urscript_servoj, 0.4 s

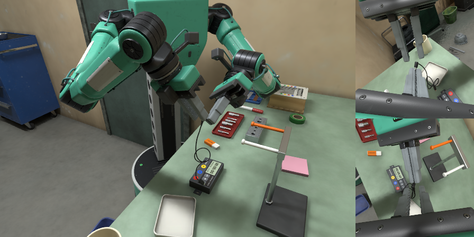R joints 66 24 -37 80 -102 100 -76, 705 -126 260, 7 52 -85, 86 40 32, 18. L joints 52 13 -44 94 52 -56 134, 701 -88 238, 50 -76 -42, -77 -16 -62, 1. Torso joints 642. Camera 1112 -306 512, -82 26 -51, 32 95 -3
servoj([1.1534, 0.4107, -0.6504, 1.3918, -1.7842, 1.7461, -1.3264]) # right
rq_move(212) # right
servoj([0.9071, 0.2199, -0.7706, 1.6409, 0.9049, -0.9715, 2.3337]) # left
rq_move(252) # left
set_torso([0.642])

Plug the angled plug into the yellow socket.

servoj([1.1955, 0.4202, -0.6946, 1.3618, -1.7326, 1.7419, -1.1686]) # right
servoj([0.8634, 0.1684, -0.6967, 1.6407, 0.8616, -1.0304, 2.6509]) # left
rq_move(255) # left
